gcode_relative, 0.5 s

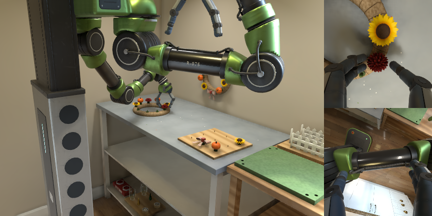R 173 -374 1350, -1 1 -100, 48 -88 -1, 126, tips 0 -75 146, 12 74 147, -12 74 147. L 651 413 857, 0 0 -100, 69 -73 0, 47, tips 0 33 146, 12 -32 147, -12 -31 147. Base. Camera -362 -985 1371, 55 78 -30, 82 -58 1

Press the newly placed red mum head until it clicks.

T2 G91 G1 X-21.0 Y22.4 Z17.5 A0.0 B0.0 C0.0 S47.8
